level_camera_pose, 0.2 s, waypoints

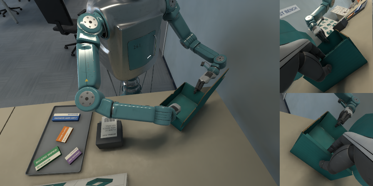R 169 625 335, 8 99 6, 74 -10 66, 0, tips 15 36 123, 17 56 124, 7 45 61. L 349 622 508, -29 90 -33, 62 44 65, 0, tips 16 -44 118, 16 -67 125, 7 -45 63. Base. Camera 1464, 0 78 62, 100 0 0
R542656334508599506574490566000t500500500i500500500m500500500 L587655377471590467562544565000t500500500i500500500m500500500 B500500500

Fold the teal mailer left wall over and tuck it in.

R543658334508599507574489567000t502510497i501495498m500500501 L587660377477594476565533568000t504480491i507537482
